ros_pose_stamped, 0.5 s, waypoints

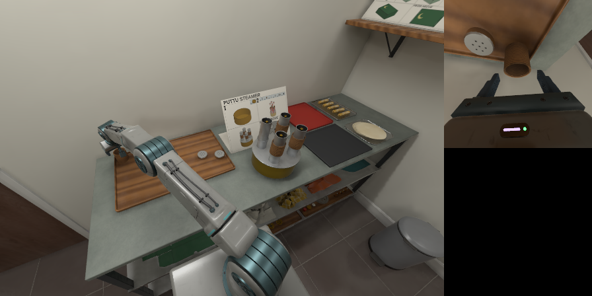R 808 367 904, 49 21 -85, -39 92 0, 82. Base. Head -23 44. Camera -1 118 1545, 66 -28 -70, -39 -92 0
pose: {position: {x: 0.8078, y: 0.3667, z: 0.9040}, orientation: {x: -0.190, y: 0.942, z: 0.055, w: 0.272}}
gripper: {position: 0.0817}
base: {forward: 0.0000, left: 0.0000, turn_left: 0.000}
head: {pan: -0.403, tilt: 0.775}

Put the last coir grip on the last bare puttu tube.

pose: {position: {x: 0.8078, y: 0.3667, z: 0.8760}, orientation: {x: -0.188, y: 0.942, z: 0.055, w: 0.272}}
